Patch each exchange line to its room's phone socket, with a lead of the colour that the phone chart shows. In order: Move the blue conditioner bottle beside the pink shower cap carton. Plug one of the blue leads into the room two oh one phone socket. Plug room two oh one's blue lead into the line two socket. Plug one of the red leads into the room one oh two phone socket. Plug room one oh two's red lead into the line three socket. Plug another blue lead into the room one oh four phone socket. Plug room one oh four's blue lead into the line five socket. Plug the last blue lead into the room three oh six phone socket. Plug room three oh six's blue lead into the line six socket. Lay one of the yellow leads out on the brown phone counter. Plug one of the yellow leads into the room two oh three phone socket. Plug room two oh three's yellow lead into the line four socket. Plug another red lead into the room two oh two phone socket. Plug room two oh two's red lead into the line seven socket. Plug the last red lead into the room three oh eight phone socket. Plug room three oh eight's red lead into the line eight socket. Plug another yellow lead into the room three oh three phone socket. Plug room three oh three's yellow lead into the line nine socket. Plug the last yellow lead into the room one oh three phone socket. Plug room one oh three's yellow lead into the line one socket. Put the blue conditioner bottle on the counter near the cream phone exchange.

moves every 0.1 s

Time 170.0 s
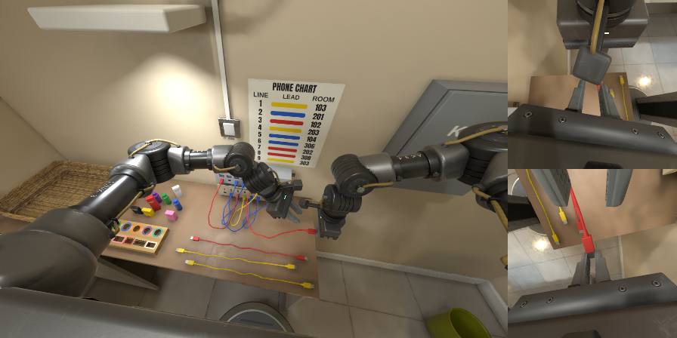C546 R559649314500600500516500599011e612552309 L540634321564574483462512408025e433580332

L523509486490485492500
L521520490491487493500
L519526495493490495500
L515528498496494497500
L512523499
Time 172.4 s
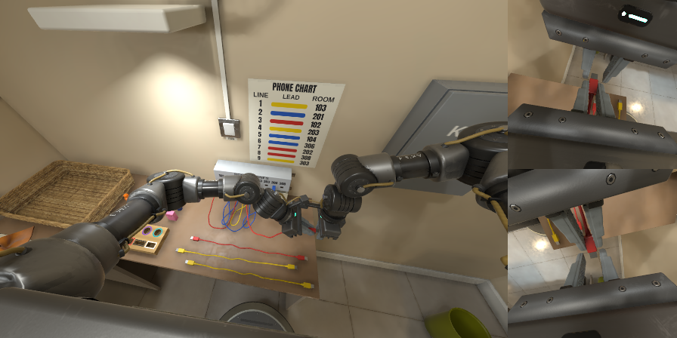C546 R559649314500600500516500599027e612552309 L553648316576564488484500401014e438599324

R511491498 L485500504500498500500
R519486497 L479500513500492500500
R523484495 L477500520500486500500e474502497
R527483495 L477500525500482500500e474503496
R528485495 L480500525500481500500e477504495
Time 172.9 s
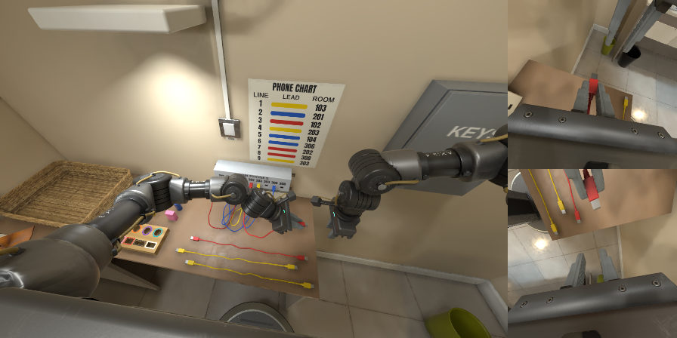C546 R568643313500600500516500599027e622547303 L544648323577564500501500400014e427600323

R525489495 L480500526500480500500
R519492496 L480500527500480500500
R510496498 L480500527500480500500
R503498500 L479500527500481500500
L479500527500481500500
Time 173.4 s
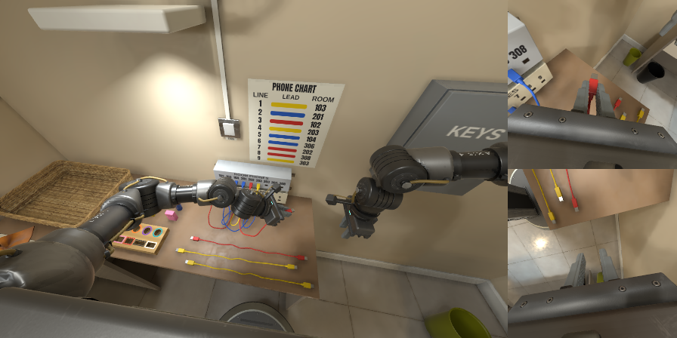C546 R576639311500600500516500599027e629544297 L533648336572564526534500406014e418603320

L478500527500480500500
L479500525500480500500
L478500526500480500500
L479500526500480500500e495502497
L478500526501480500500e497501498
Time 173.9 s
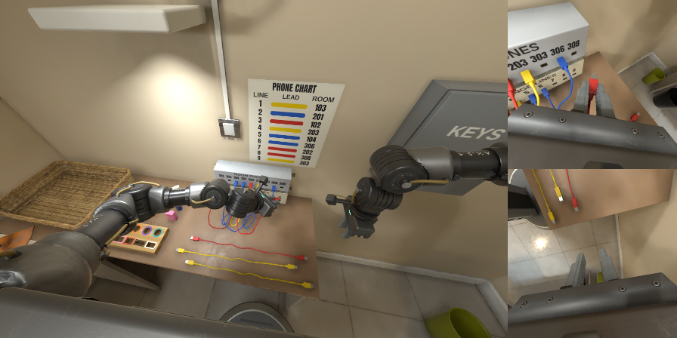C546 R576639311500600500516500599027e629544297 L522649349560564548563499423014e414605317

L478501525501480500500
L479504524500480500500
L484512520500480500500
L489523516500480500500e512511495
L494535510500481501500e519510497
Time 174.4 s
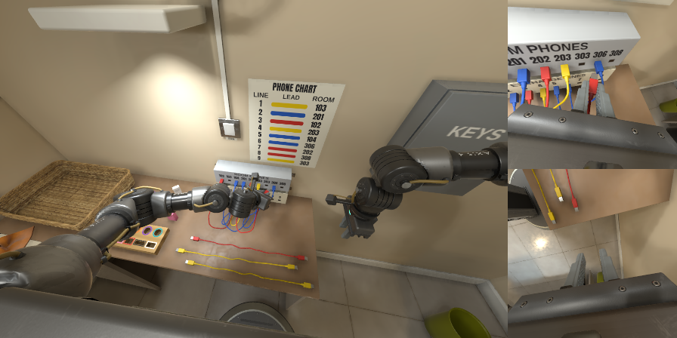C546 R576639311500600500516500599027e629544297 L514652359542564564584499446014e416609315

L499541506500482501500e525509499
L500545503500482500500e530509499
L501543503501484500500
L501540503500487500500
L501536503500490500500
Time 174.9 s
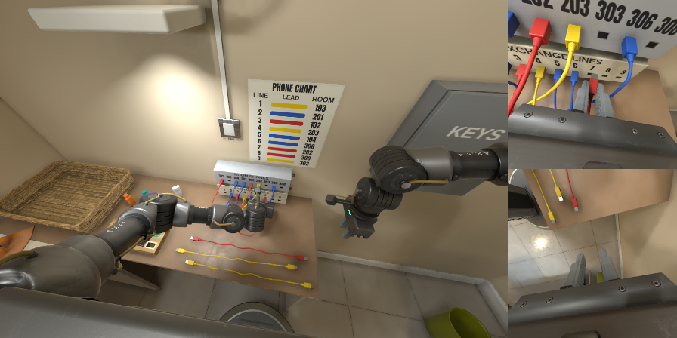C546 R576639311500600500516500599027e629544297 L513672363520564574596500474014e429614314

L501530502500492500500
L501523501500495500500
L500512501500497500500
L500505500
hold
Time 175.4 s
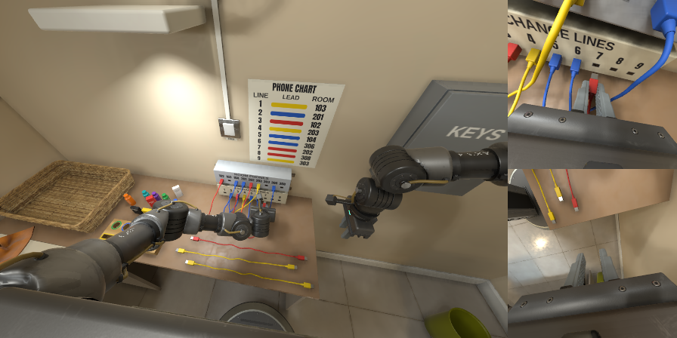C546 R576639311500600500516500599027e629544297 L513684364512564576599500484014e436618311

hold
hold
L501500505
L501500510
L502500513500501500500
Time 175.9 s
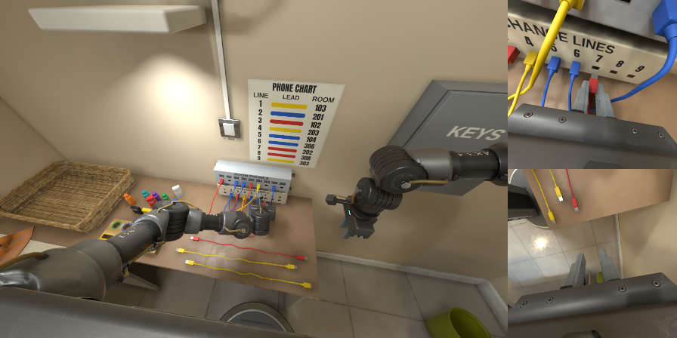C546 R576639311500600500516500599027e629544297 L514684365512564576599500484014e437618311

L502500513
L502499513e506497504
L502499513
L502500513
L503500516
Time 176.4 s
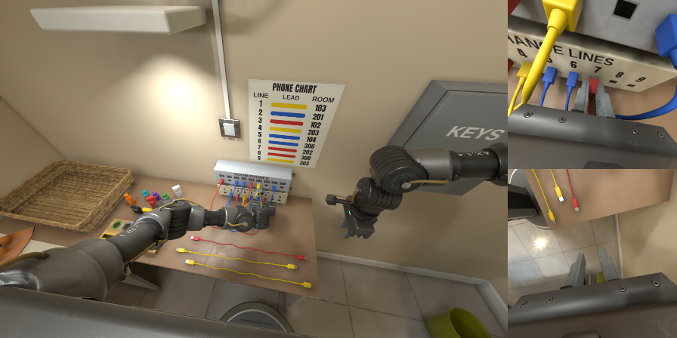C546 R576639312500600501516499599027e629544298 L515684371513564575599500483014e439617312

L503500517
L503500518
L502500515
hold
L501500511
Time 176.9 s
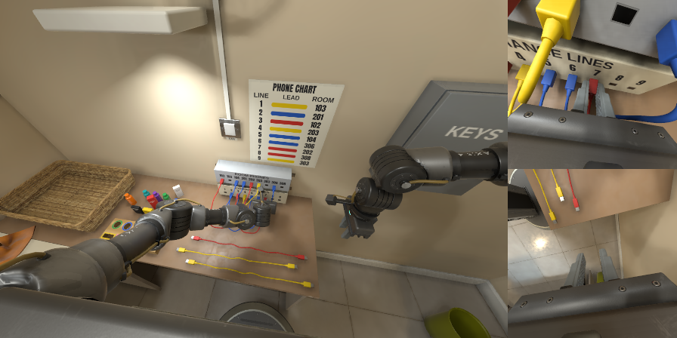C546 R576639312500600501516499599027e629544299 L515684373513565575599500483014e440617312

L501500506
L500500502502500500500
L500500499
L500500498
hold
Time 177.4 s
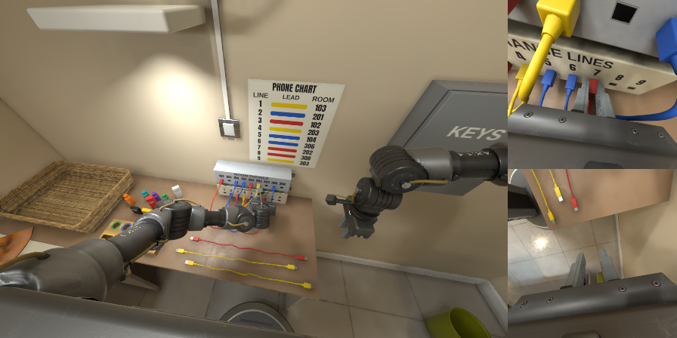C546 R576639311500600500516500599027e629544297 L515684372512564576599500484014e439617311

hold
L500500498500500500510
hold
hold
hold
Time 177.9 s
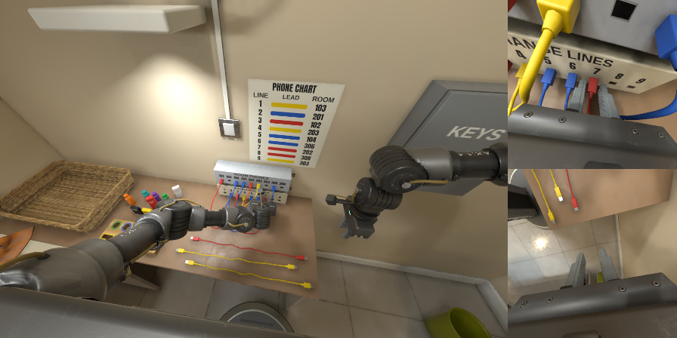C546 R576639311500600500516500599027e629544297 L515684371512564576599500483024e439617311

L499499499
L499494494
L498488488500502500500
L499478483501507499500
R500500499500500500496 L499471482501513499500e470484512
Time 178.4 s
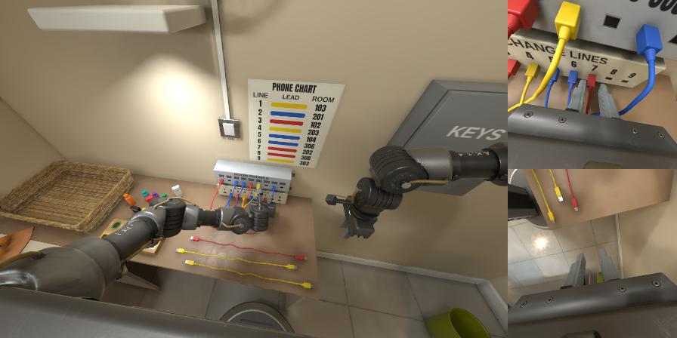C546 R576639311500600500516500599027e628544297 L514678366517563575597500477024e434616312

R499500499 L500469484502518499500
R498501499 L501471488502520499500
R496503500 L503472490502521499500
R495504499 L503471491501521498500
R494506498 L503471490502521498500e473478509
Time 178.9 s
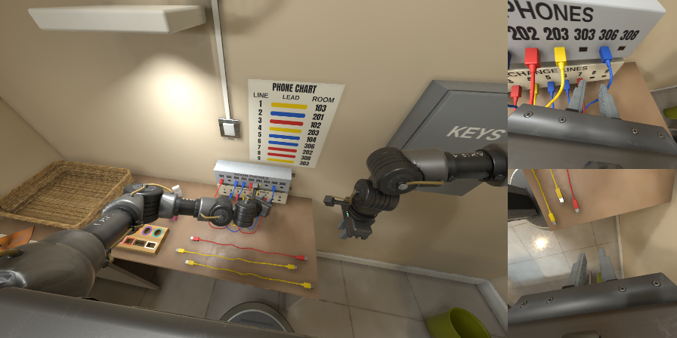C546 R575640311500600500516500599023e628545298 L515663360543561567584499446024e419606318

R492507497 L502473489502520499500e475476509
R490509497 L501473489502520500500e477474509
R489510497 L498474489501520501500
R488512496 L490479487499520503500
R486512495 L481485485498519507500
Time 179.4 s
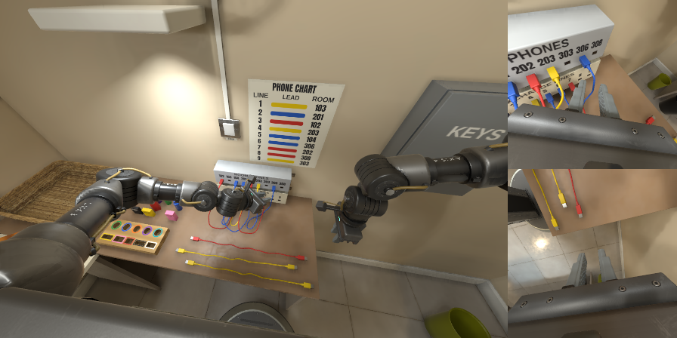C546 R569646309500600500516500599023e623549302 L513651354562561549561502421024e407594322

R485513495 L472493484497516512500
R486513496 L466500484496513515500e484465508
R487514496 L461505485496511517500
R488514496e487509509 L460506485496510518500
R488515496 L459506485495510518500
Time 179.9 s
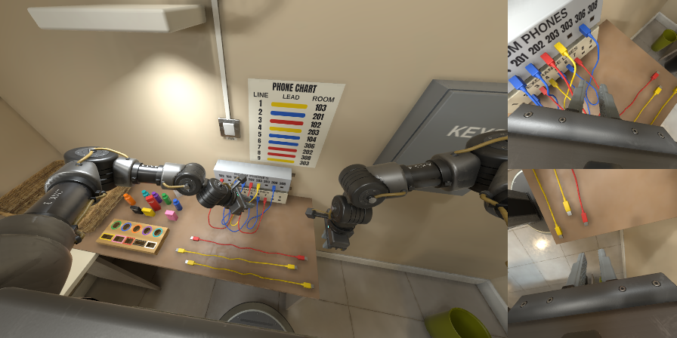C546 R563652307500600500516500599023e617554306 L496651346553579532541510409024e398578324

R489516496 L458507485495510519500
R490517497 L458506486496510518500
R491517497 L459506485496510518500e500476504
R492518497 L459505485496510518500e502477504
R494518498 L458506486496510519500e504478505
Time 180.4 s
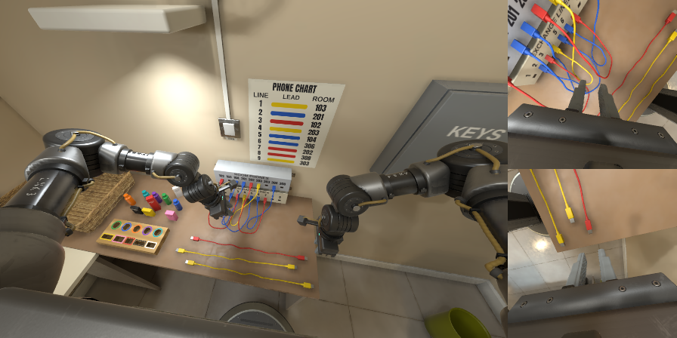C546 R558661306500600500516500599023e611562309 L475654338531593519521512403024e396566326

R495519498 L457506486495510519500
R496519499 L457505485495510519500
R497520498 L458504485496510518500
R498519500 L458504486496511518500
R499518499 L458504486496511518500
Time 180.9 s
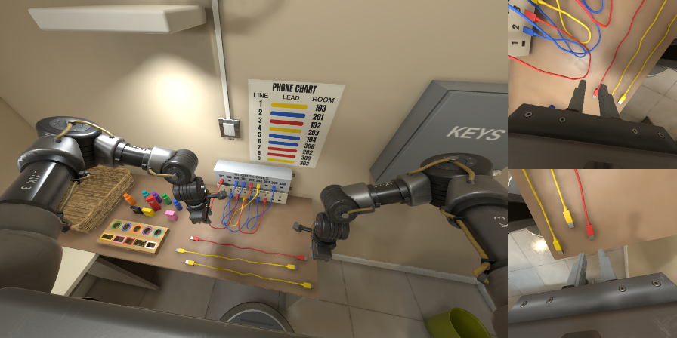C546 R556670305500600500516500599023e609570309 L456656332507599509502509400024e397559327

R500517500 L459506487496510519500
R500515500 L460515487496510518500e513501506
R500512500 L463526488497509516500
R500509500 L473541491498506512500
R500507500 L485548495499503507500
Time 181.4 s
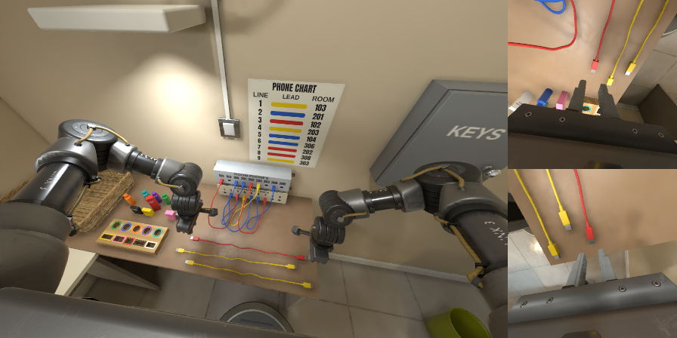C546 R556677305500600500516500599023e608575308 L437668325479598504484500401024e402563329

R500505500 L494543498
R500504500 L498529500
L501513500
hold
hold
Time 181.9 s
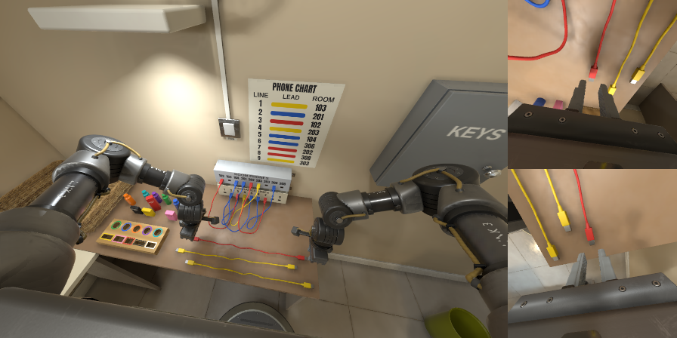C546 R556679305500600500516500599023e608577308 L436678325478597504484500401024e404573328

L500500500
hold
R500503500 L500503500
R500508500 L500508500
R499517500 L500516500500501500500
R499525500e494515498 L500524500e506515498
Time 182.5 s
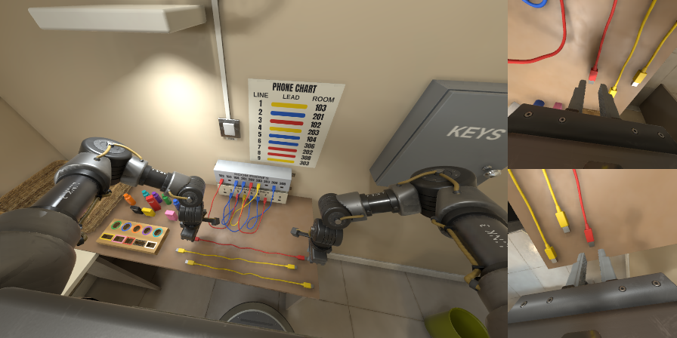C546 R556681305500600500516500599023e608579307 L436680325478597504484500401024e405575328

R499527500 L500527500
R500522500 L500523500
R500516500 L500516500
R500510499 L500510500
R500506499 L500506500
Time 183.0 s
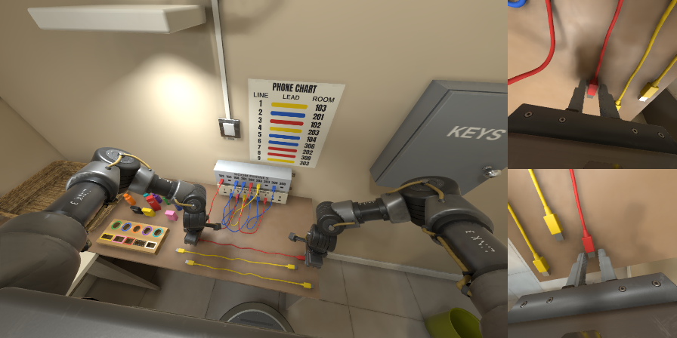C546 R556692305500600500516500599023e606586306 L436692325478597504483500401024e407582326

hold
hold
L500500500500500500497
R500500500500500500478
L500500500500500500479
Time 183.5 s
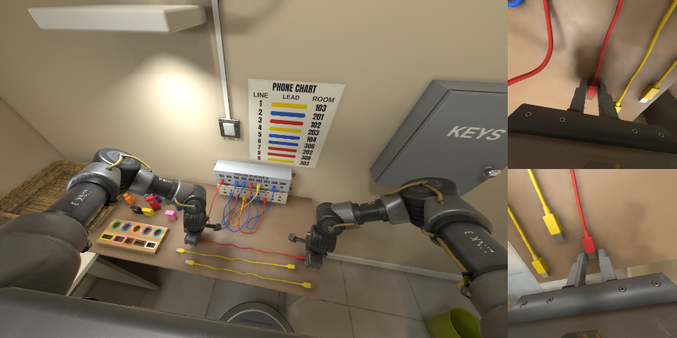C546 R556693305500600500516500599023e606586306 L436692325478597504483500401021e407582326

hold
hold
hold
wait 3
R500492500 L500491500
R500483500 L501481499
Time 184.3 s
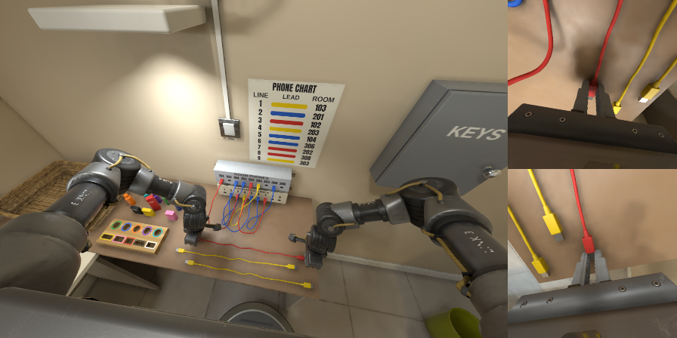C546 R556692305500600500516500599011e606586306 L436692325478597504483500401014e407582326

R500469500 L504464500500502500500
R500461499 L510454500500505500500e503469509
R501459502 L523456504500511500500e517469513
R502465503 L535469506499517501500e531479514
R502472505 L542480508499521501500e540486513
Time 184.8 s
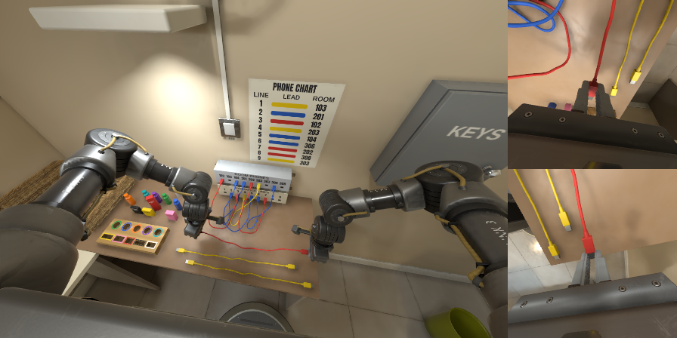C546 R556676306500600501516499599011e609574309 L442674326479598506473500404014e412569331

R502477506 L544485510500522500500
R502482505 L543488510500521500500
R501484504 L543489509500521500500
R500486504 L544488509500521499500
R501489504 L544488509501521499500
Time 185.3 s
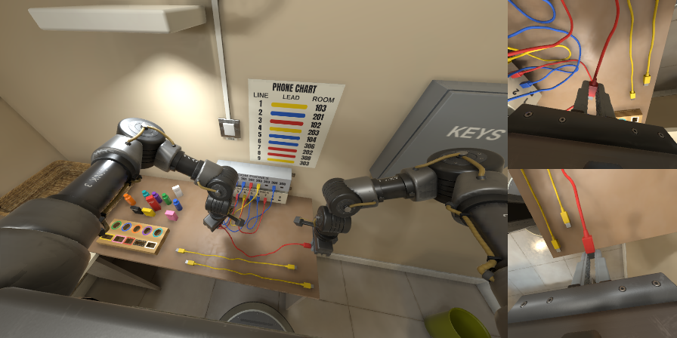C546 R557665308500600500516500599011e610566309 L466667331482597514437499422014e430565335

R502489504 L544488509501521499500
R502489504 L544488509500521500500e535488501
R501489504 L543488509500521500500e533486500
R500489504e501489501 L544488509500521500500
R500489504e501488501 L544488508500521500500
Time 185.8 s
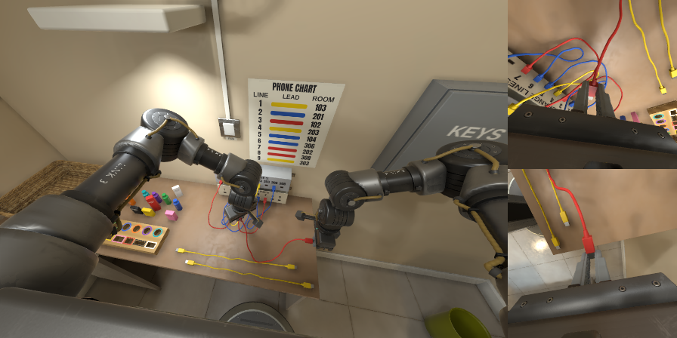C546 R558660310500600500516500599011e611561309 L488661336489597519413500450014e447559335

R501489503e500487501 L544488509500521499500
R501489504e501491500 L544488508500522499500
R501489504e502490500 L543488509501521499500
R501489504e503492499 L544488508501521500500
R501489504e503492499 L544489509501521500500
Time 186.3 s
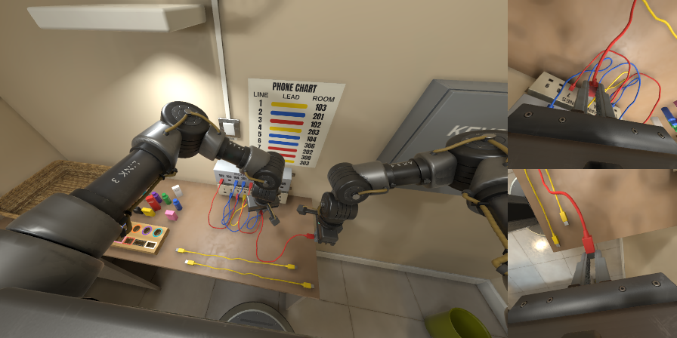C546 R558654312500600500516500599011e611556310 L507655340496597522402500481014e462554333

R501489504e502492499 L544490513500521500500
R502490504e502490500 L544494520500520499500
R501491504 L538503532500516499500
R501493503 L528511541500511499500e520520492
L516514538e514522493
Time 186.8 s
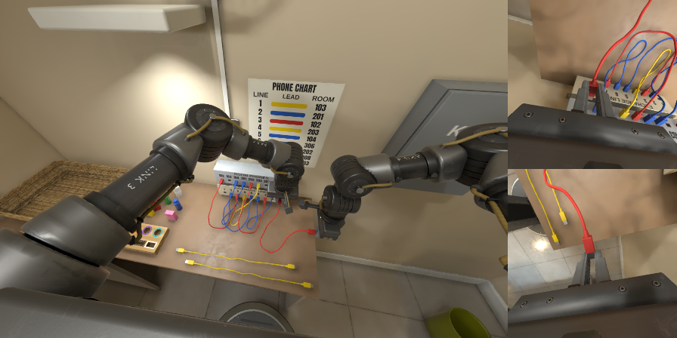C546 R559649314500600500516500599011e612552309 L529654353503598522401500515014e475556329

R500498501 L507511527e510517495
L501506514501500500500e505508497
Le501503499
L499500500
hold
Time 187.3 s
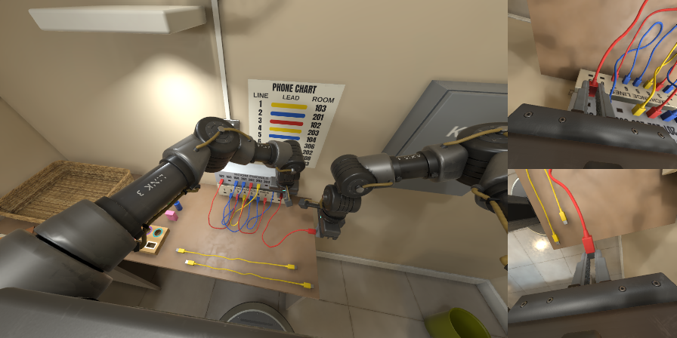C546 R559649314500600500516500599011e612552309 L531657360504597522401500516014e477561327

hold
L500500500
hold
hold
L501500504
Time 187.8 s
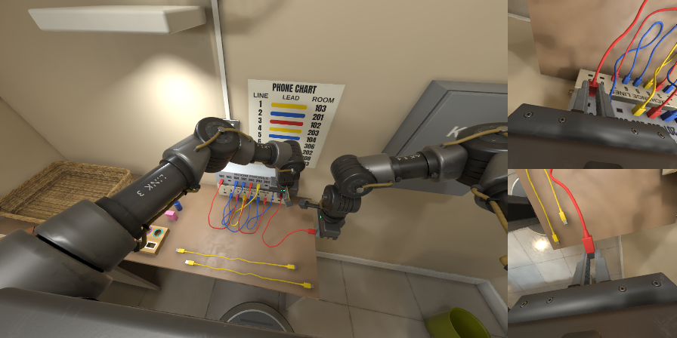C546 R559649314500600500516500599011e612552309 L531658360504597522401500516014e477561327

L502500509
L502501512500501500500
L502501512
L502501512
L502500512
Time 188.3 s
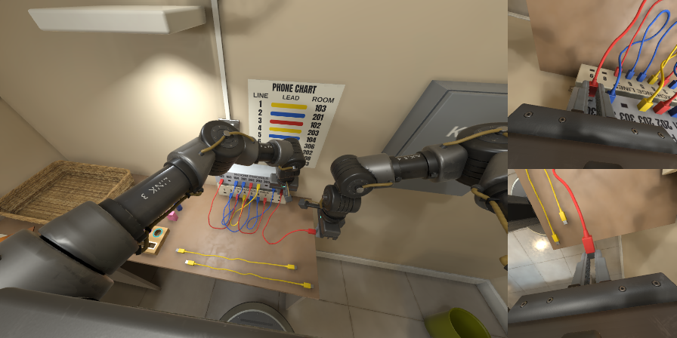C546 R559649314500600500516500599011e612552309 L532658365504597522401500517014e480562325

L502500512
L502500514
R500501501 L502500514
L502500515
L502500513
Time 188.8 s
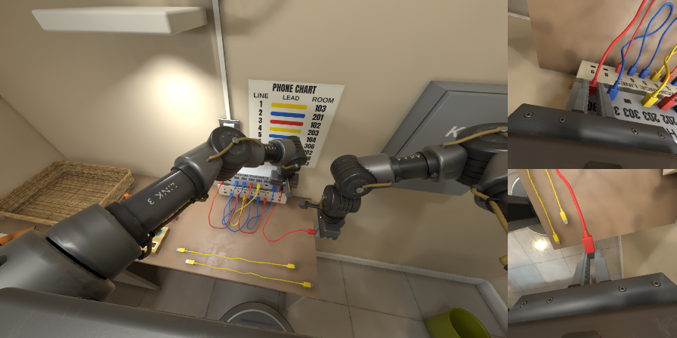C546 R559649315500600501516499599011e612552310 L533658369504598520401500517014e484564324

hold
L501501508
L500501504
L500501501
L499501497
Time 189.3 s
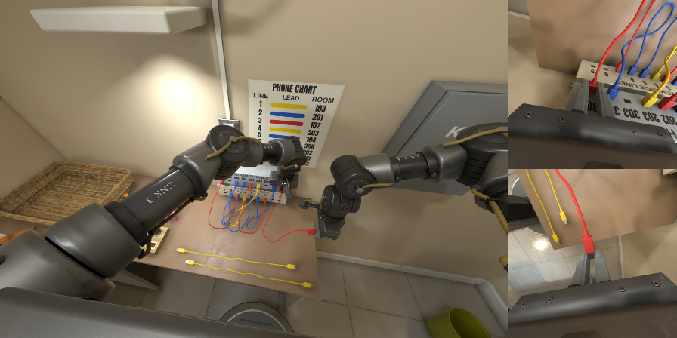C546 R559649314500600500516500599011e612552310 L532658369504598522401500517014e483563325

hold
hold
hold
L499500497499500501511
hold
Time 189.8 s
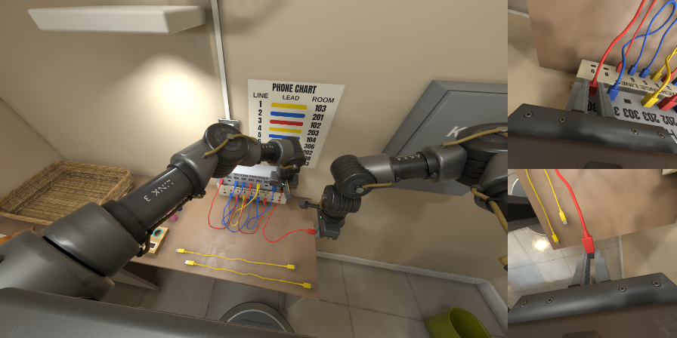C546 R559650314500600500516500599011e612552309 L532658368504597523401500517014e482563324

hold
hold
L500498499
L500493497
L499484493500499499500
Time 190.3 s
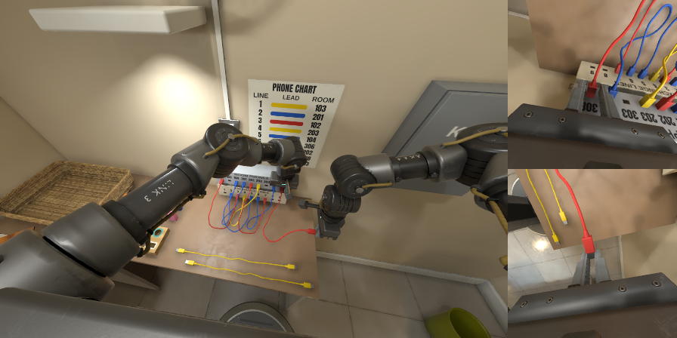C546 R559649314500600500516500599011e612552309 L532657367503598522401500517025e482562325

L497472484498497498500
L495464475495494497500
L496464468492490495500
L498470467490486493500
L502483472489485493500
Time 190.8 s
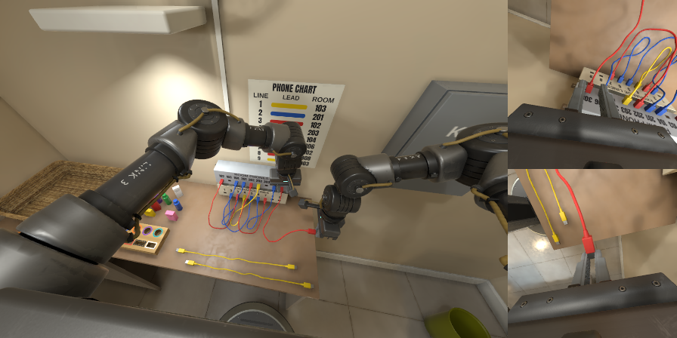C546 R559649314500600500516500599011e612552309 L531642355508599514400508504025e471551330

L505493477488484493500
L506498480488485493500
L506498482489485492500
L506497481489485492500
L505497481489484492500
